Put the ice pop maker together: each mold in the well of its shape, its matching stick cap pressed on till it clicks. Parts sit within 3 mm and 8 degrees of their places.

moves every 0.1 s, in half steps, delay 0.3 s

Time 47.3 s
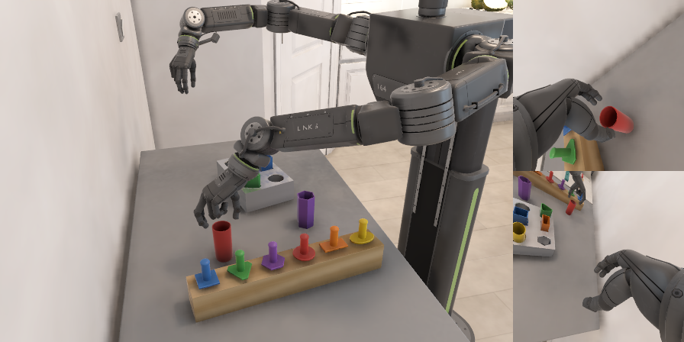C528 R443593562500600500470500405048t513509605i520570606m505570605r492534555l482533550e518551611 L476626433500600499594500533054t512494605i520427605m505427605r492466556l482467550e567563415

L504534500t500496500i500505500m500505500
Lt500496500i500505500m500505500
Lt500496500i500505500m500505500
Lt500496500i500505500m500505500
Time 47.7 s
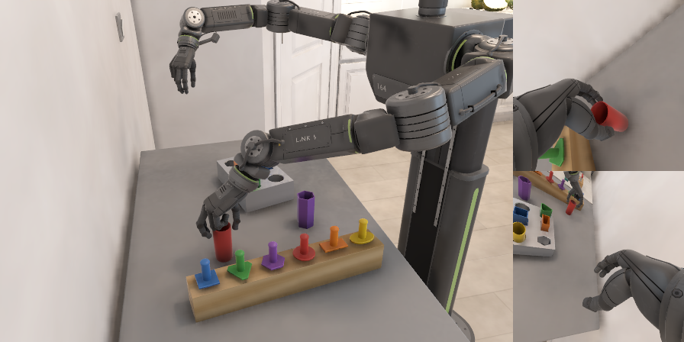C528 R443593562500600500470500405048t513509605i520570606m505570605r492534555l482533550e518550611 L476634434500600500594500533046t513490605i520432605m505432605r492466556l482467550e566566416

Lt500496500i500505500m500505500
L502496500t500501500i500506500m500500499
L504478502t500496499i500502499m500502499
L507456509t501489498i499503499m500504499r500500498l500500498
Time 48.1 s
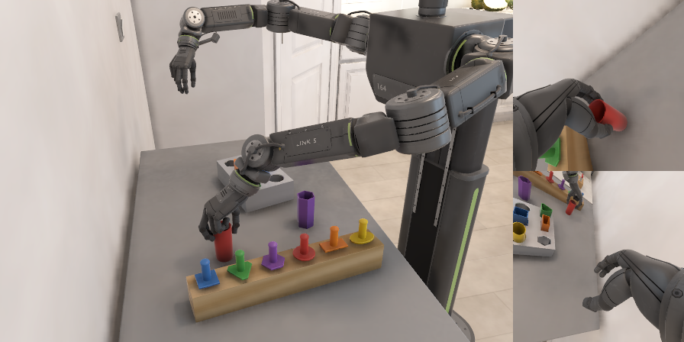C528 R443593562500600500470500405048t513509605i520570606m505570605r492534555l482533550e518550611 L476635434500600500594500533037t513487605i520438606m505438606r492466556l482467550e566567417

L519432532500502500500t501482497i499505499m500507499
L532420559500506500500i499507499m500507498r500500497l501500498e505450489
L542420582500508500500i499509498m500509497l501499498
L550428598500508500500r500500498
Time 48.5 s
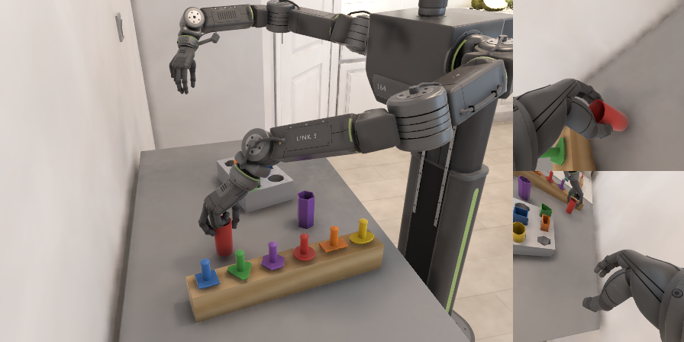C528 R443593562500600500470500405048t513509605i520570606m505570605r492534555l482533550e518550611 L476631435500600500594500533035t513486604i520439605m505438605r492466555l482467549e567566416

L555440605500508500500r500500498l500500498
L557448609500508500500
L558454613500508498500t501484497r500500498l500500498e484468520
L560458615500510498500e479468526
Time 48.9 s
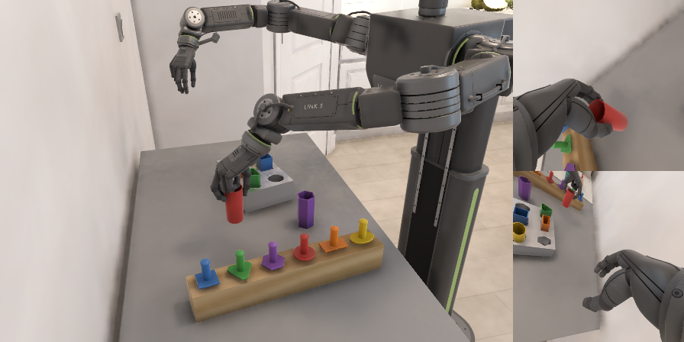C528 R443593562500600500470500405048t513509605i520570606m505570605r492534555l482533550e518551611 L483618449500600500596500529034t513486604i520439605m505439605r492466552l483466547e568557414

L560464619502510498500r500500498l500499498e474456537
L560472619502510500500e469446549
L560482619502508500500e466440560
L560492613500508500500r500499499l500499499e464450566
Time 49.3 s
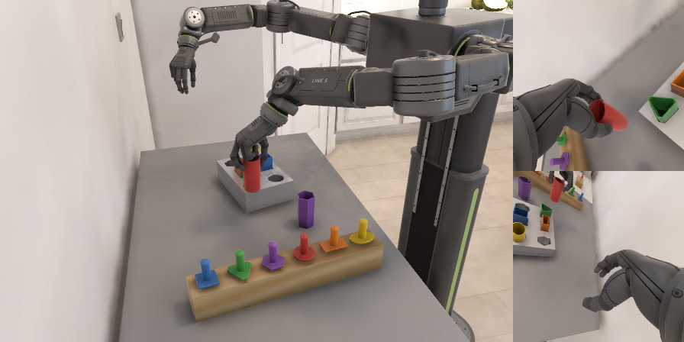C528 R443593562500600500470500405048t513509605i520570606m505570605r492534555l482533550e518550611 L493610468500600499597500524034t513486604i520439605m505439605r492467550l482466545e566552417

L549504592
L537514567500504498500
L522514536
L512508515r499499499
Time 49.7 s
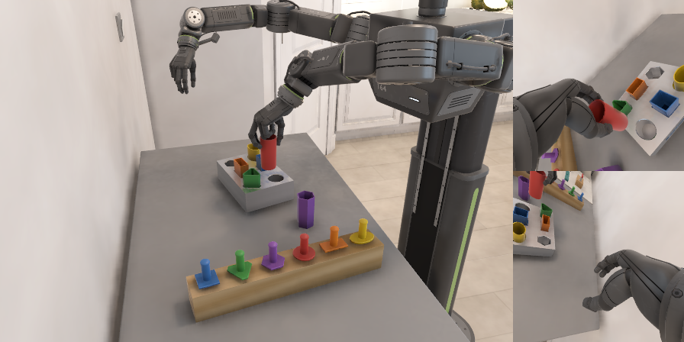C528 R443593562500600500470500405048t513509605i520570606m505570605r492534555l482533550e518551611 L504607488499600500598501519034t513486604i520439605m505439605r492466548l482465543e561542426

hold
hold
hold
hold
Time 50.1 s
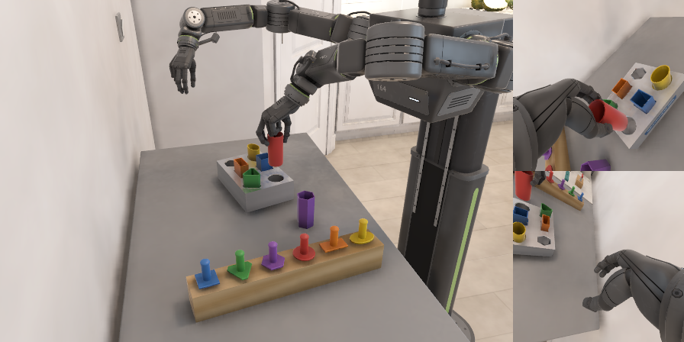C528 R443593562500600500470500405048t513509605i520570606m505570605r492534555l482533550e517551611 L507609495500600500598500518034t513486604i520439605m505439605r492465547l482465543e558542431

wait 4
L504516500
L502536500
L502560500498500500500
L502576500e483540516
